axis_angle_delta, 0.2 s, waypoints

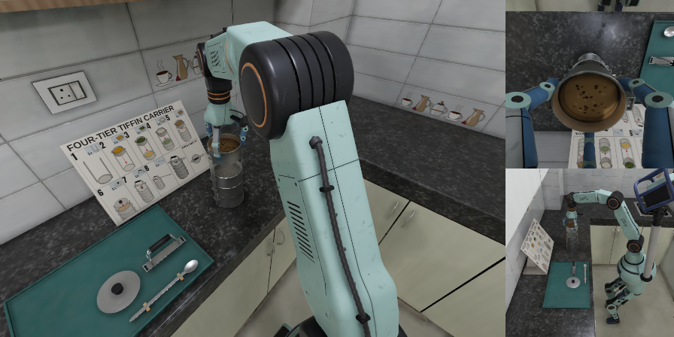R 486 -210 245, 1 0 -100, 48 88 0, 98, tips 0 -58 147, 49 27 147, -50 28 147. Base. Camera 31 149 656, 51 -55 -67, -73 -68 0

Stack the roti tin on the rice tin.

position: 0.0 0.0 -0.9; gripper: 8.3; thumb: 0.0 2.4 -0.3; index: -2.8 -1.7 -0.5; middle: 2.9 -1.9 -0.5
base: 0.0 0.0 0.0
